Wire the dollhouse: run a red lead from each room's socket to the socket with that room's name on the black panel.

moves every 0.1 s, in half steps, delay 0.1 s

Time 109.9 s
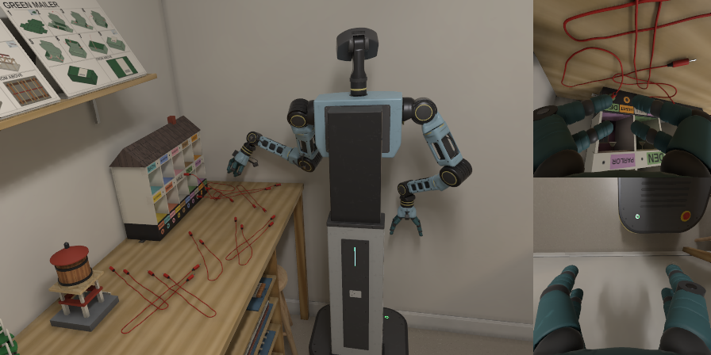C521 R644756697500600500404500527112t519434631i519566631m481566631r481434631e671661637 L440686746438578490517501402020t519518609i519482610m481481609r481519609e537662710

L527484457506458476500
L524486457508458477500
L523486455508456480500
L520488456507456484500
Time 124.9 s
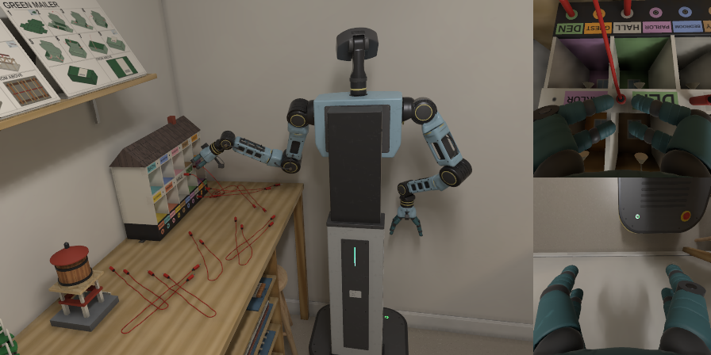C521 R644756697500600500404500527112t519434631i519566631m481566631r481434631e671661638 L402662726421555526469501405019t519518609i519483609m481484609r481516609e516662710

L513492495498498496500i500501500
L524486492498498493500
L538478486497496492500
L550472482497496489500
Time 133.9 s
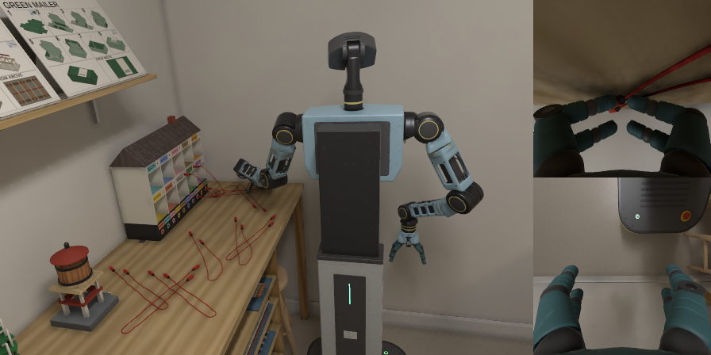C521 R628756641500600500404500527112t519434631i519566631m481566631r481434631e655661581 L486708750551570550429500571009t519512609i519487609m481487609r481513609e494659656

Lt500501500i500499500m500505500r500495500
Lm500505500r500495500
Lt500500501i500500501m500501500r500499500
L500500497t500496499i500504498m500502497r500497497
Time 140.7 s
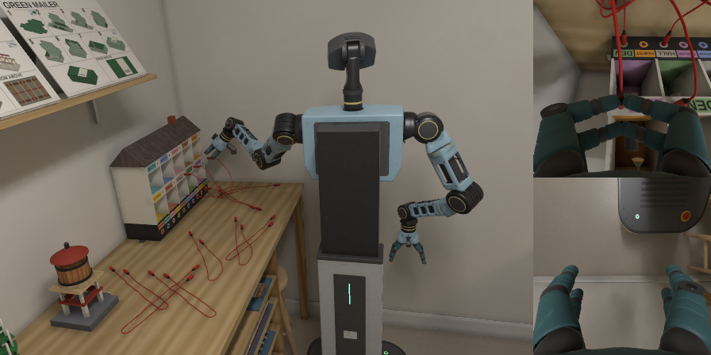C521 R628756641500600500404500527112t519434631i519566631m481566631r481434631e655661581 L416663748433572518474499404002t519508609i519490609m481495607r481505608e490643674

L486504503501500499500t500486488i500521479m500517483r500483482
L489500500t500488490i500518483m500514487r500486486
L489498500t500491493i500515487m500510491r500489490
L489496500t500493495i500511491m500507495r500492494
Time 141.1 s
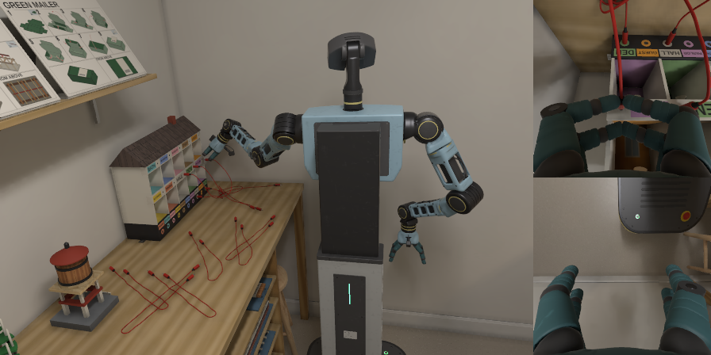C521 R628756641500600500404500527112t519434631i519566631m481566631r481434631e655661581 L413664749434573518474500403002t519508609i519490609m481495607r481505607e488640675

L487498502
L487498502
L486498500
L486498500i500512490m500509493r500491493
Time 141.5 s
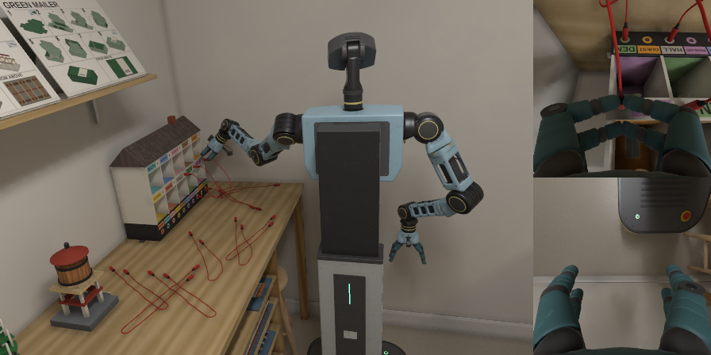C521 R628756641500600500404500527112t519434631i519566631m481566631r481434631e655661581 L411664750434573518474500403002t519508609i519490609m481495608r481505608e486639675

L487498499t500491493i500514488m500511491r500489490
Lt500490492i500516486m500513489r500487488
Lt500488490i500518484m500514487r500485486
Lt500487489i500519482m500516485r500484484
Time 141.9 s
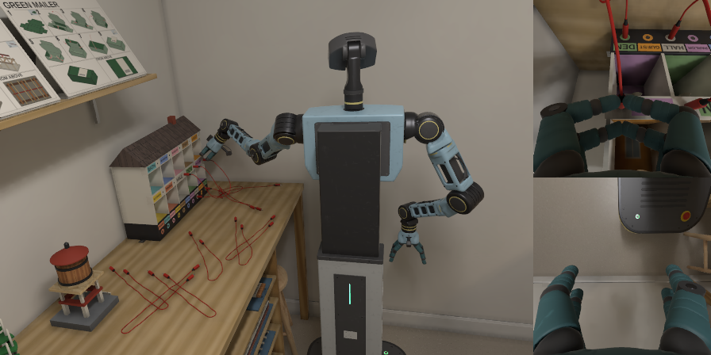C521 R628756640500600500404500527112t519434631i519566631m481566631r481434631e655661581 L410664750434573518474500404002t519508609i519490609m481495607r481505608e485637676

Lt500486488i500521479m500517483r500483482
hold
L496498499502500507500t500484485i500522476m500519480r500481479
L496496499505500518500i500523475m500519479r500480478
L494494497506500528500
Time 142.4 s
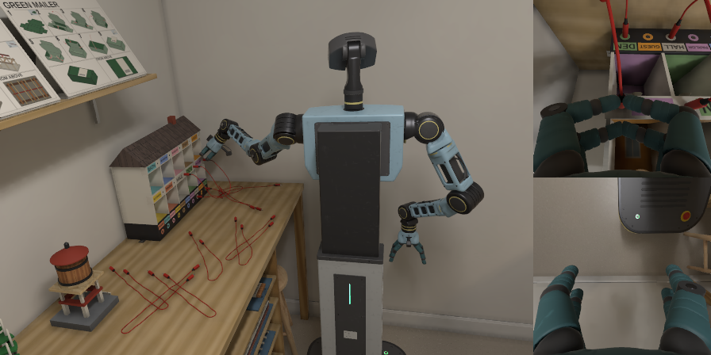C521 R628756641500600500404500527112t519434631i519566631m481566631r481434631e655661581 L410664750433572518474500404002t519508609i519490609m481496607r481505608e485638676

L494494497509500534500e516538477
L491496497509500531500
L487500499
L482502499
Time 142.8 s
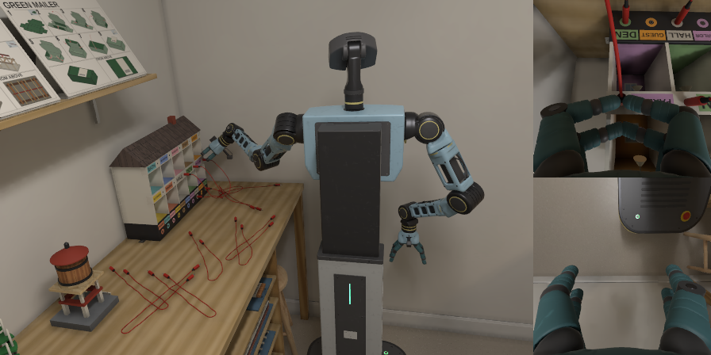C521 R629756640500600500404500527112t519434631i519566631m481566631r481434631e655661581 L410663750422558521474500404002t519508609i519490609m481496607r481505607e488643672

L477502501
L475504501
L472502501
L472502501
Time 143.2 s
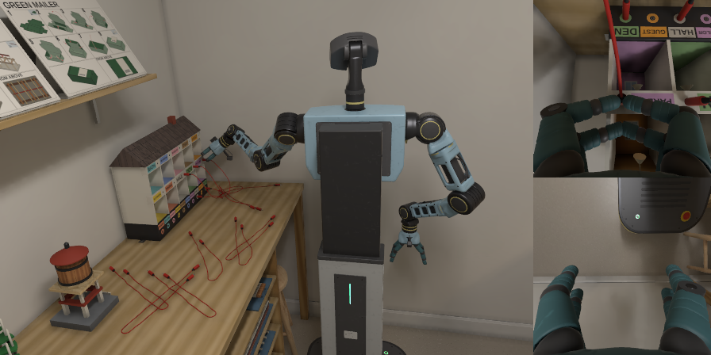C521 R629756640500600500404500527112t519434631i519566631m481566631r481434631e655661581 L410663750421557522473499404002t519508609i519490608m481496607r481505607e488644672

hold
L477504501
hold
hold
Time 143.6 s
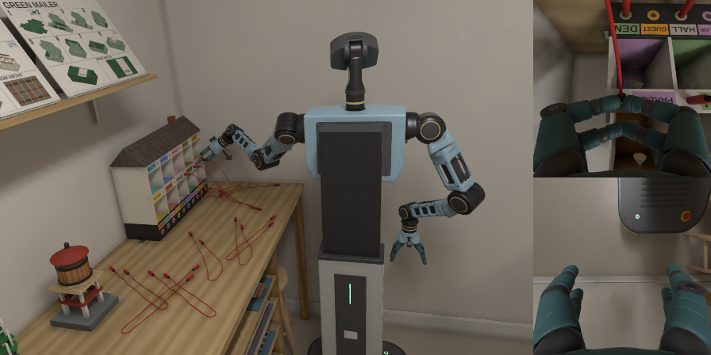C521 R629756640500600500404500527112t519434631i519566631m481566631r481434631e655661581 L408662750421557522474500404002t519508609i519490608m481496607r481505607e487643672

L493502499
L504500496t500487489i500519483m500515485r500484484
L507500496t500495496i500507495m500506495r500494495
Lt500501500i500499500m500499500r500501500
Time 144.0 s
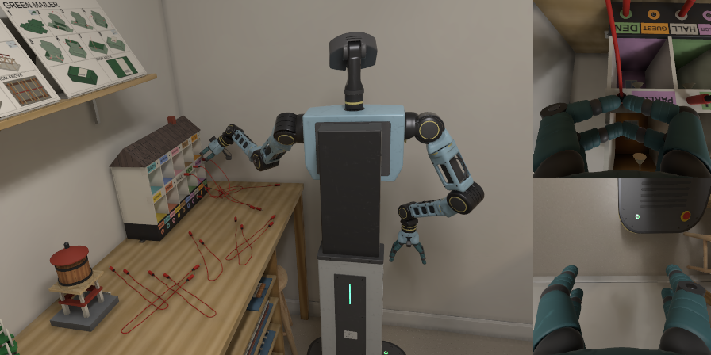C521 R628756641500600500404500527112t519434631i519566631m481566631r481434631e655661581 L408662750420557522474500403002t519508609i519490608m481496607r481505608e487644672

Lt500504500i500497500m500497500r500503500
Lt500506500i500495500m500495500r500505500
Lt500508500i500490500m500491500r500509500
L501498499t500506500i500494500m500491501
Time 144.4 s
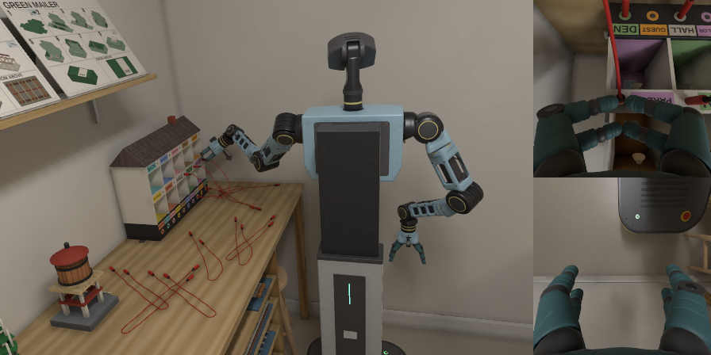C521 R628756641500600500404500527112t519434631i519566631m481566631r481434631e655661581 L409663750420557521474500403009t519512609i519487609m481492607r481509608e488644671

Li500497500r500507500
Lm500496501r500504500
Lr500502501
L503496497
L511492494500500497500
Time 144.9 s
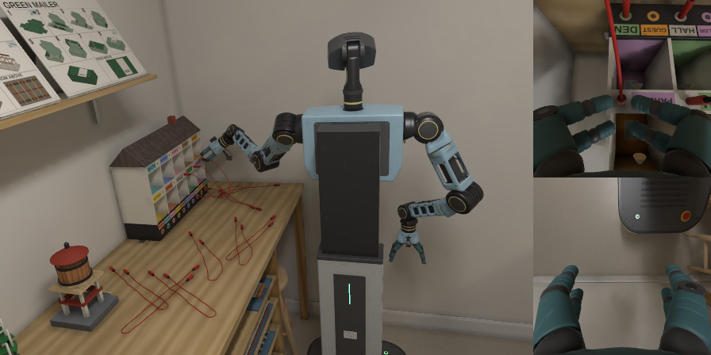C521 R628756641500600500404500527112t519434631i519566631m481566631r481434631e655661581 L409663750420556521474500403018t519517609i519482609m481484608r481517608e488644671

L525486491498500496500
L541476486497502492500
L552470483497502489500
L557466480495502487500
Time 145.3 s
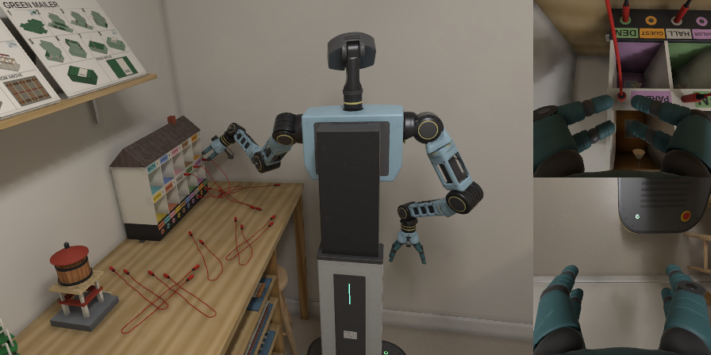C521 R628756641500600500404500527112t519434631i519566631m481566631r481434631e655661581 L412661749422558521474500404018t519517609i519483609m481484609r481517609e489646671

L563466480497504489500t500495501i500504501m500505501r500495500
L582470483497516492500
L601478486498528493500t500495500i500505500m500505500r500495500
L616486491498540496500t500495500i500505500m500505500r500495500
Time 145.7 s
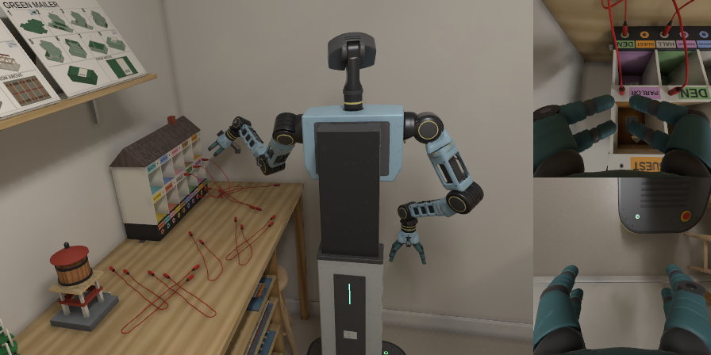C521 R628756641500600500404500527112t519434631i519566631m481566631r481434631e655661581 L422656747426564523470500405013t519514610i519485609m481486609r481514609e494649670

L622494496499546499500t500494500i500505500m500505500r500495500
L619504502499548499500t500495500i500505500m500505500r500495500
L616512508499548499500t500495500i500505500m500505500r500495500
L611522514499546499500t500496500i500505500m500504500r500495500
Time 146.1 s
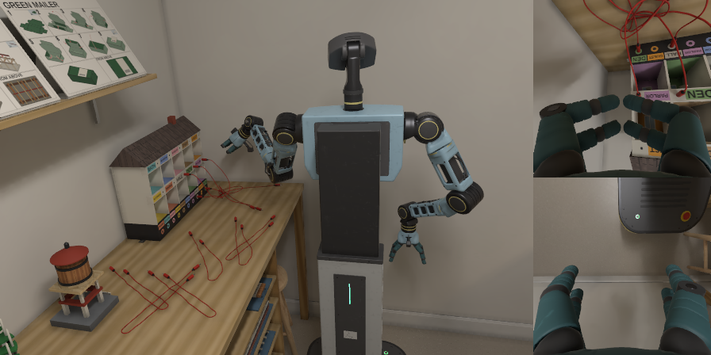C521 R628756641500600500404500527112t519434631i519566631m481566631r481434631e655661581 L442655747435565539448499414001t519508610i519490609m481492609r481509609e502656663

L605528517499548499500t500498498i500502498m500503498r500497498
L600536520500548497500t500496497i500505496m500506496r500494496
L593544521500548497500t500498498i500503498m500504498r500497498e520520464
L586550526500548497500t500498499m500503498r500497498e515516467
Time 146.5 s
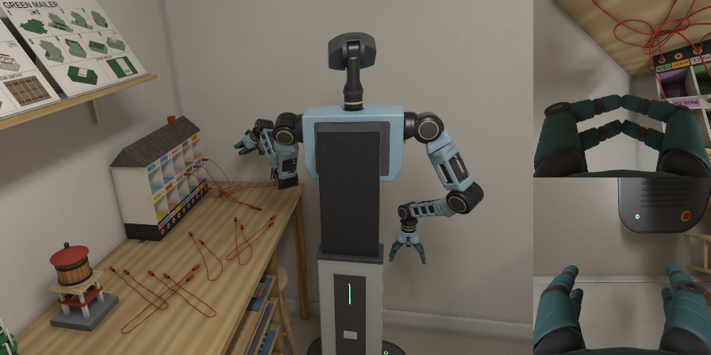C521 R628756641500600500404500527112t519434631i519566631m481566631r481434631e655661581 L460659750448566554428499431000t519505609i519493609m481494609r481506609e507661656

L577556529499548499500e506514470
L566562532500548500500r500498498
L558568532500548500500
L545572534501548499500i500502498m500502498
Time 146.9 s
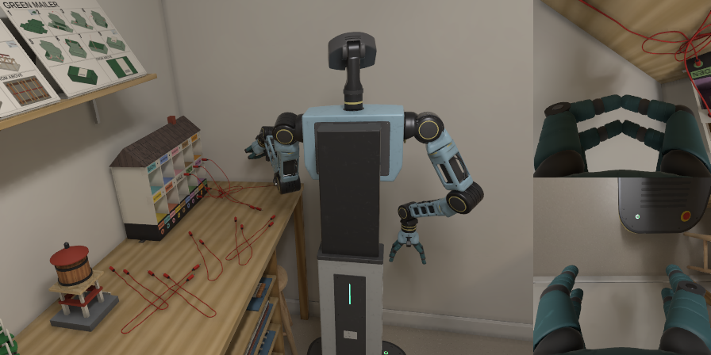C521 R628756640500600500404500527112t519434631i519566631m481566631r481434631e655661581 L473668755464566566412499453000t519505609i519493609m481494609r481506609e508664651

L536576534499548499500t500499499
L522580535499548499500
L512584534499548499500
L501580531499544499500r500498498e454488511
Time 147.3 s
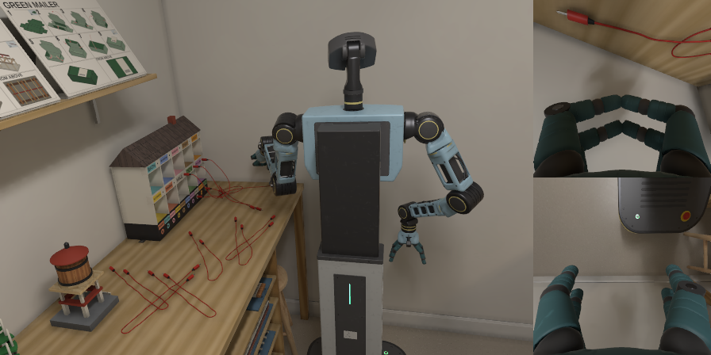C521 R628756641500600500404500527112t519434631i519566631m481566631r481434631e655661581 L481680761483567572402499478000t519505609i519493609m481494609r481507609e503664649

L491570527500538497500e458486515
L486554520501528499500
L486538512501520499500t500499499
L490522505500512500500
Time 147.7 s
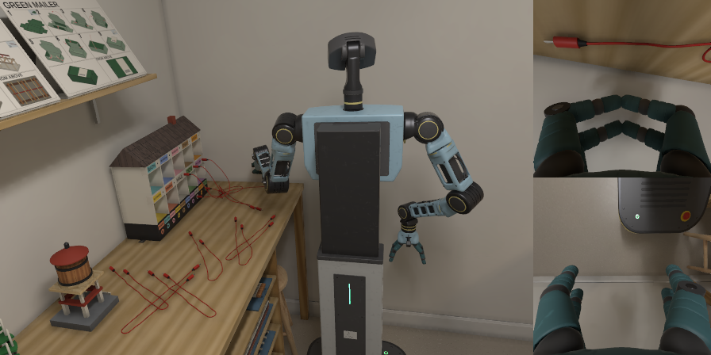C521 R628756641500600500404500527112t519434631i519566631m481566631r481434631e655661581 L481693767501567574400500501000t519505609i519493609m481494609r481507609e496662651

Li500501499
Lm500501499r500499499
hold
Lm500501498
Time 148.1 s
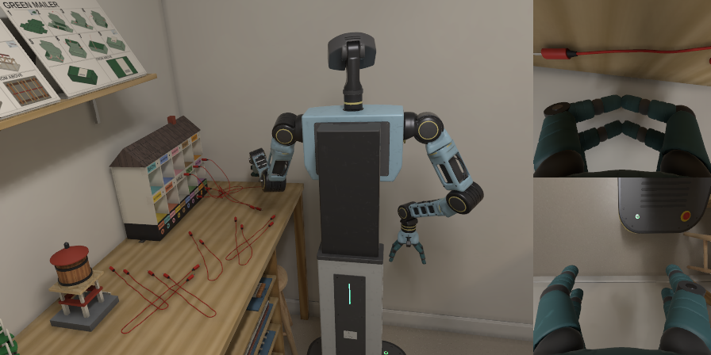C521 R628756641500600500404500527112t519434631i519566631m481566631r481434631e655661581 L480696767505567574400500506000t519505609i519492609m481494609r481507609e494661652

hold
L501508499
L501528499
L503546497501500501500
L504558496m500502499
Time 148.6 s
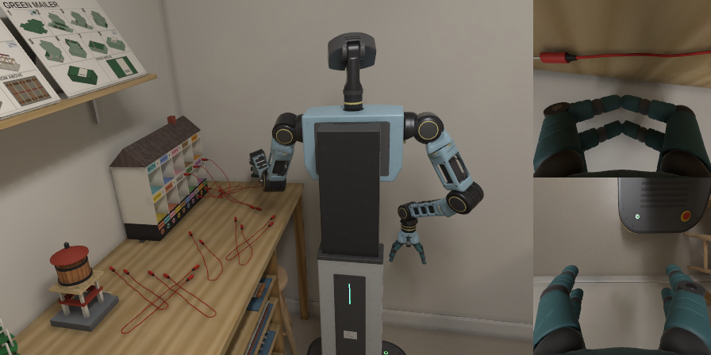C521 R628756641500600500404500527112t519434631i519566631m481566631r481434631e655661581 L480698767505567574400500506000t519505609i519492609m481493608r481507609e494661652

L503554494
L501542496r500498499
L501526490
L499512477
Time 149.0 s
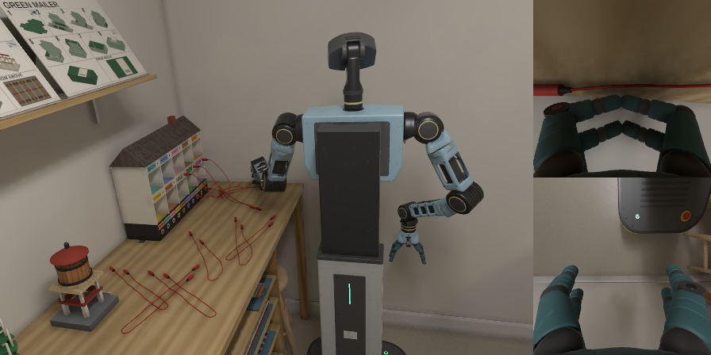C521 R628756641500600500404500527112t519434631i519566631m481566631r481434631e655661581 L480707767504567574400500506000t519505609i519492609m481494608r481507609e494661652

L499504460
L497502442t500496497i500506496m500506496r500494496e503522445
L497500431t500490492i500515487m500515487r500485487e504524432
L495500424t500486485i500521477m500521477r500479477e504522426
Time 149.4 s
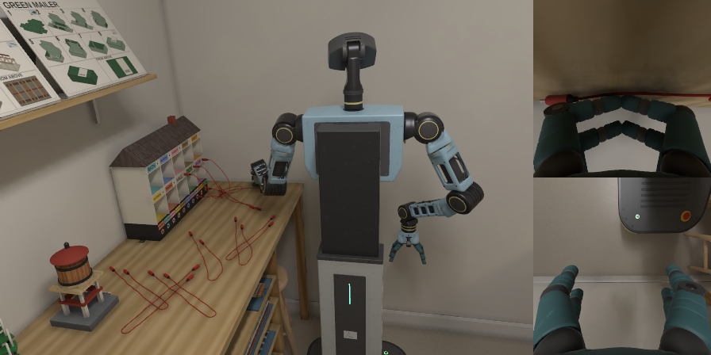C521 R628756640500600500404500527112t519434631i519566631m481566631r481434631e655661581 L480708761504567574400500506000t519505608i519493608m481494608r481506608e494663647

L496500422t500486485i500521476m500521476r500479476
L496500422t500486486i500520478m500521477
L495500424t500486488i500521479
L495500424r500479478
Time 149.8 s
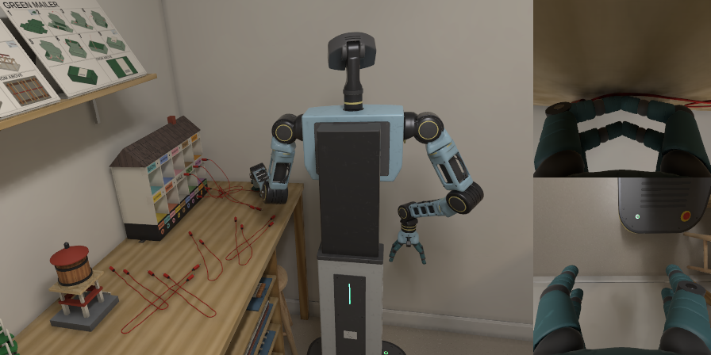C521 R628756641500600500404500527112t519434631i519566631m481566631r481434631e655661581 L479708748504567574400500506000t519503606i519494607m481496607r481505607e494667634

L495500427
L497500434t500486487i500521478r500479477e504502438
L497500448
L497500462
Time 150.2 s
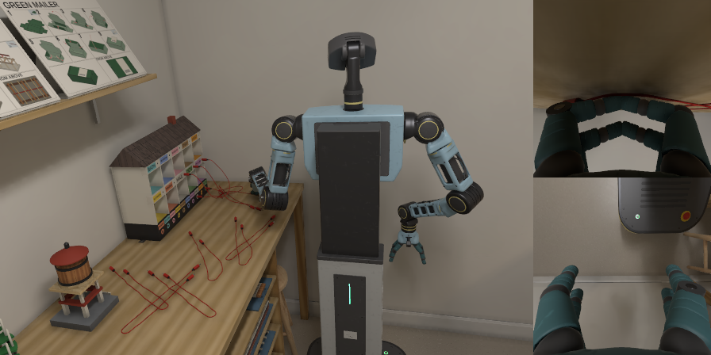C521 R628756640500600500404500527112t519434631i519566631m481566631r481434631e655661581 L479708737504567574400500506000t519504607i519495607m481496607r481505608e494668622

L499492475
L500478486
L498458493t500488489i500518482m500519482r500481481
L500442497t500488490i500518483m500518483r500482482
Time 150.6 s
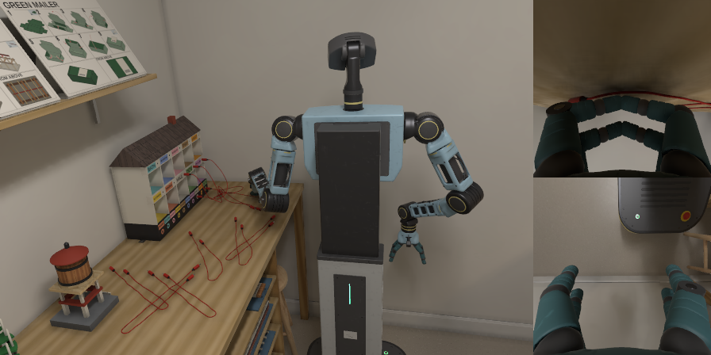C521 R628756641500600500404500527112t519434631i519566631m481566631r481434631e655661581 L479706733504567574400500506000t519504607i519495607m481496607r481505608e494668618

L500444497t500487489i500519481m500519481r500480480
L501462499t500486487i500521478m500521477r500479477
hold
hold
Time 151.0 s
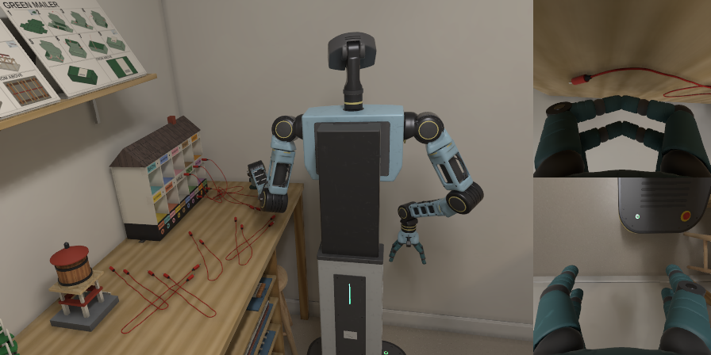C521 R628756641500600500404500527112t519434631i519566631m481566631r481434631e655661581 L479698732504567574400500506000t519504607i519495607m481496608r481505608e493667617

Lt500487488i500519480m500519479r500481479
Lt500490490i500516484m500516483r500484483
Lt500493493i500512488m500512488r500488488
L500498497t500496496i500507493m500508492r500492492
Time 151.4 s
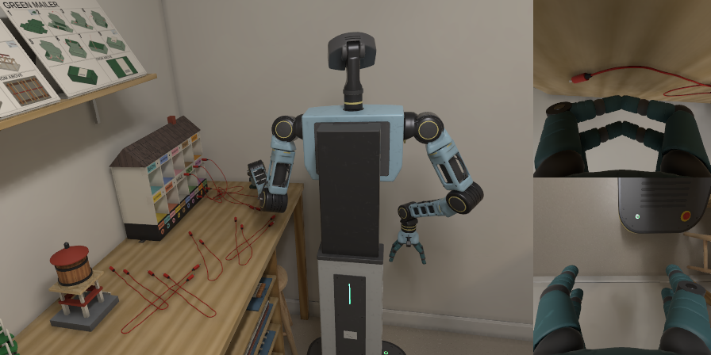C521 R628756641500600500404500527112t519434631i519566631m481566631r481434631e655661581 L479698733504567574400500506000t519504607i519495607m481496608r481505608e493667617

Lt500499498i500503496m500503496r500497496
Lt500503500i500498500m500498499r500502499
Lt500503501i500497500m500498500r500502500
Lm500498500r500502500
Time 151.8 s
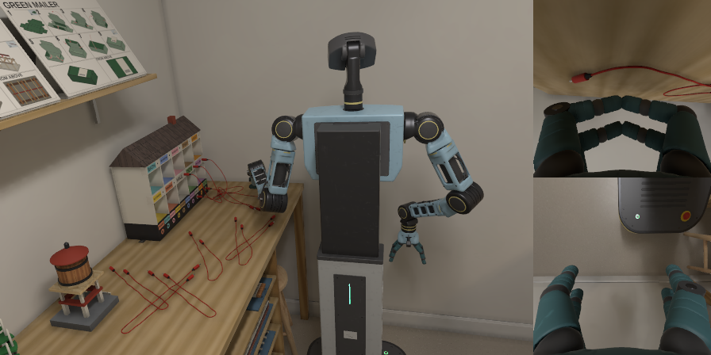C521 R628756641500600500404500527112t519434631i519566631m481566631r481434631e655661581 L479698732504567574400500506000t519506607i519493607m481494607r481507607e493667617

Lt500500499i500501499m500501499r500499499
Lt500492493i500511490m500511490r500489490
Lt500486487i500519481m500518480r500481480
Lt500487488i500519479m500518478r500481478
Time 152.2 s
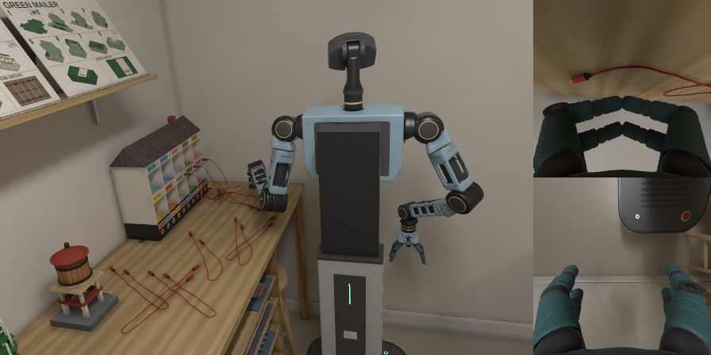C521 R628756641500600500404500527112t519434631i519566631m481566631r481434631e655661581 L479698732504567574400500506000t519505606i519494605m481495606r481506606e493667617

L504480498500506500500t500494493i500512487m500511486r500488486e494498503
L508460500500516500500t500507500i500497498m500496498r500504498e480494506
L517436502500528500500t500518504i500484504m500482504r500517504e461490512
L524424504500536500500t500518505i500481506m500480506r500520506e448484520
